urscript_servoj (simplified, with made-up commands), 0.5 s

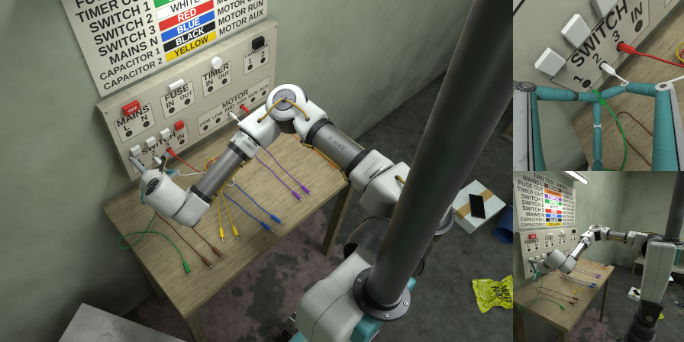R joints 99 7 -116 100 39 -85 -82, 719 70 93, 77 -17 -62, -64 -23 -73, 7, tips 0 -6 165, 11 4 168, -11 4 168. Torso joints 286. Base. Camera -17 295 1036, 44 -41 -80, -66 -75 1
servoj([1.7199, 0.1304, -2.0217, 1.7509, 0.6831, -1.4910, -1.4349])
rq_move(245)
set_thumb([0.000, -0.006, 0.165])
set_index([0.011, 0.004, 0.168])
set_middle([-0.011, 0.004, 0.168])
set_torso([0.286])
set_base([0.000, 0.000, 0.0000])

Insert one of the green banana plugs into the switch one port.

servoj([1.7201, 0.1342, -2.0221, 1.7107, 0.6858, -1.4365, -1.4835])
rq_move(255)
set_thumb([0.000, -0.004, 0.164])
set_index([0.002, 0.001, 0.164])
set_middle([-0.002, 0.001, 0.163])
